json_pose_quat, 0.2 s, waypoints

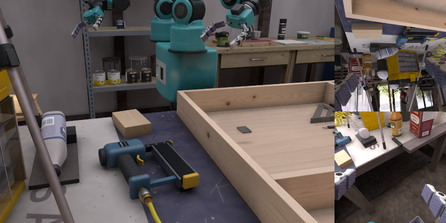R 452 -36 269, 41 76 -51, 74 -60 -31, 116. L 49 495 275, 77 29 -56, -40 91 -8, 116. Camera 500 1443 413, -27 -90 -34, -96 29 0
{"right": {"position": [0.452, -0.036, 0.269], "rotation": [0.329, -0.814, -0.301, -0.372], "gripper": 0.116}, "left": {"position": [0.049, 0.495, 0.275], "rotation": [0.464, -0.201, 0.860, 0.060], "gripper": 0.116}}

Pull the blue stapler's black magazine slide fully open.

{"right": {"position": [0.452, -0.036, 0.255]}, "left": {"position": [0.049, 0.495, 0.261]}}
